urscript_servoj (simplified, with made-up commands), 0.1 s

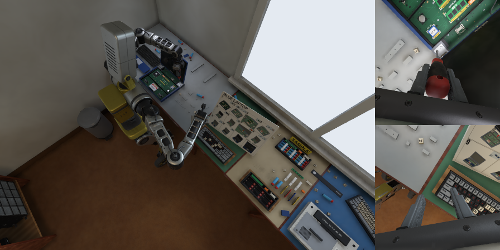R joints 71 102 -77 130 95 -69 -23, 303 -356 173, 16 20 -97, 76 -65 0, 48. L joints 94 25 -95 95 94 -87 -162, 445 71 184, 0 1 -100, 79 62 0, 32. Torso joints 397. Base. Camera -53 -726 1268, 23 34 -91, 79 -61 -2
right: servoj([1.2460, 1.7859, -1.3519, 2.2769, 1.6626, -1.2111, -0.3929])
right: rq_move(144)
left: servoj([1.6473, 0.4417, -1.6647, 1.6607, 1.6354, -1.5153, -2.8326])
left: rq_move(182)
set_torso([0.397])
set_base([0.000, 0.000, 0.0000])

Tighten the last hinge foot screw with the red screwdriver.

right: servoj([1.2462, 1.7840, -1.3515, 2.2754, 1.6631, -1.2126, -0.3925])
left: servoj([1.6394, 0.4429, -1.6669, 1.6614, 1.6281, -1.5117, -2.8835])
left: rq_move(187)
set_base([0.000, 0.000, 0.0003])
